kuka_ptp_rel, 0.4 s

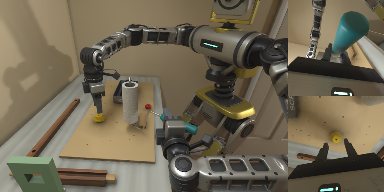R joints 91 13 -102 57 -82 81 -140, 566 -88 87, 0 0 -100, -5 100 0, 50. L joints 43 52 -58 86 155 -82 -9, 376 134 141, -34 -94 1, -1 0 -100, 25. Torso joints 399. Base. Camera 622 490 448, -37 -80 -48, -92 40 4

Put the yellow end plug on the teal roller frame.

R: PTP_REL {A1 -0.91, A2 -0.45, A3 -0.22, A4 -0.91, A5 -0.34, A6 -0.71, A7 -0.15}
L: PTP_REL {A1 0.02, A2 -0.03, A3 -0.01, A4 -0.05, A5 -0.01, A6 -0.02, A7 0.02}
L: GRIP(0.3)
